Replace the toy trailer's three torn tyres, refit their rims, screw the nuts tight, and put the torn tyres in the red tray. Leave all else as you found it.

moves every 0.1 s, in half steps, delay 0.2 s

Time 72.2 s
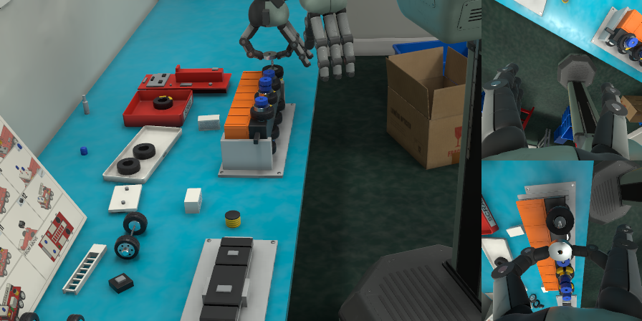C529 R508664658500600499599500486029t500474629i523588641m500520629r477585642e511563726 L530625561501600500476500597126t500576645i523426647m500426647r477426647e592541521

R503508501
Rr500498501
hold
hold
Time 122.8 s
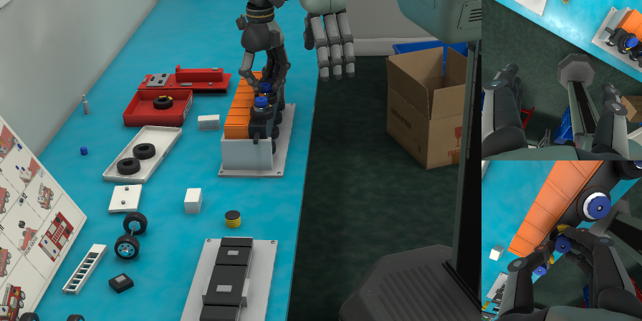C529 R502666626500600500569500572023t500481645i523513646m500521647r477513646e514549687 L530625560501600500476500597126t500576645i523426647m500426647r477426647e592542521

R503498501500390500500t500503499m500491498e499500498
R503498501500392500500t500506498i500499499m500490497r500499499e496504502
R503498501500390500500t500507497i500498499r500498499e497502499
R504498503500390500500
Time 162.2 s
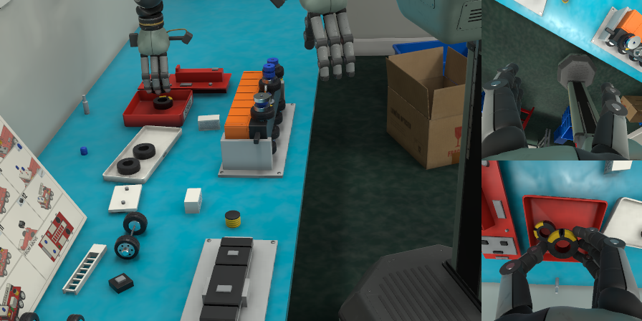C529 R434686680500600500500500400047t500469645i523525646m500534647r477525646e499590706 L530625560501600500476500597126t500576645i523426647m500426647r477426647e592542521

R475536499
R493544499
R503542501
R504536503
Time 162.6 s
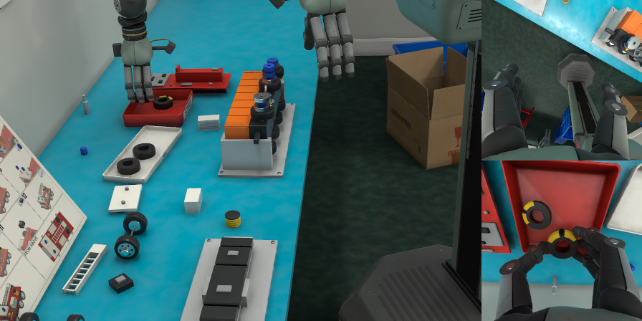C529 R426693679500600500500500400047t500469645i523525646m500534647r477525646e498600693 L529626560501600500476500597126t500576645i523426647m500426647r477426647e592542521

R504524503
R504514500
R504504500
R505500502
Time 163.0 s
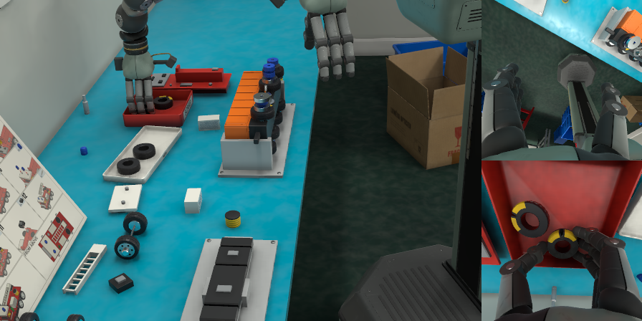C529 R426700679500600500500500400047t500469645i523525646m500534647r477525646e498604692 L530625560501600500476500597126t500576645i523426647m500426647r477426647e592542521

hold
hold
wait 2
R508498503
hold
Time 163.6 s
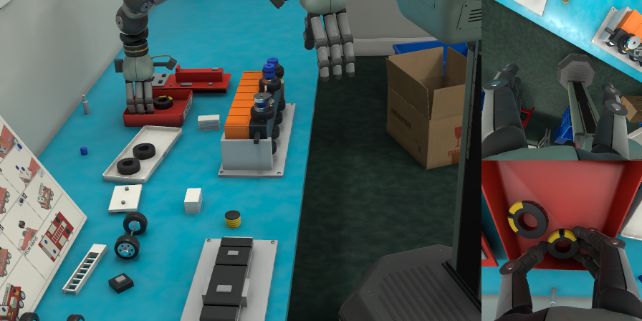C529 R426700679500600500500500400047t500469645i523525646m500534647r477525646e498605691 L530625560501600500476500597126t500576645i523426647m500426647r477426647e592542521

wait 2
Rt500506499m500492499
Rt500502500i500499500m500497500r500499500
Rt500499500i500501500m500501500r500501500
hold
Rt500499500i500501500m500501500r500501500
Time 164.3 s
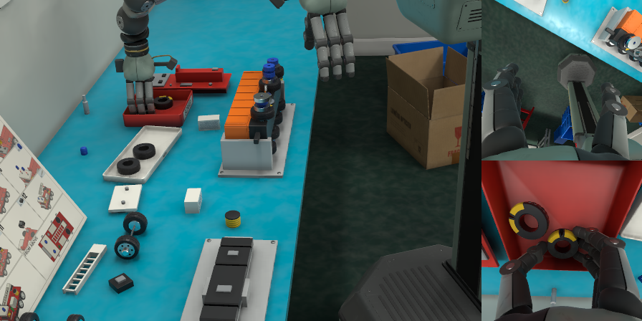C529 R426700680500600500500500400051t500467645i523526646m500535647r477526646e498604692 L530625560501600500476500597126t500576645i523426647m500426647r477426647e592542521

R505496502i500502500m500501500r500502500
R505486502t500497500i500504500m500503500r500504500
R505472502t500494500i500508500m500505500r500508500
R504452500i500508500r500508500
R504436500t500497500m500501500
R507428501
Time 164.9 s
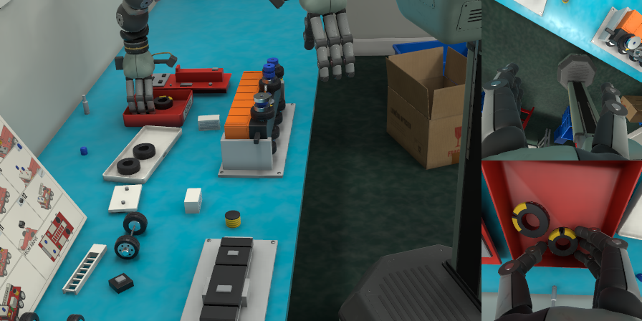C529 R426697680500600500500500400057t500464645i523531646m500539647r477531646e498600694 L529625560501600500476500597126t500576645i523426647m500426647r477426647e592542521

R510432502m500498500
R515442499m500497500
R521458497
R521474499
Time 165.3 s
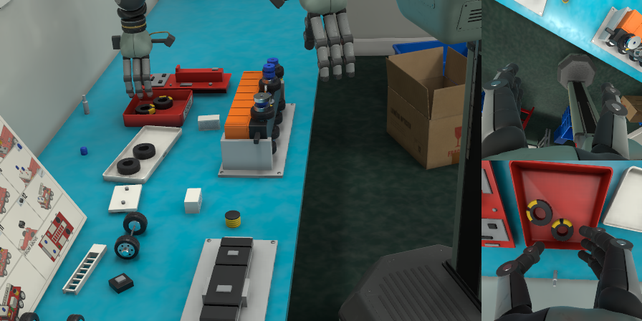C529 R427682679499600500500500400059t500462645i523535646m500539647r477535646e498590699 L530625560501600500476500597126t500576645i523426647m500426647r477426647e592542521

R517488499
R512496501
R506498499
hold
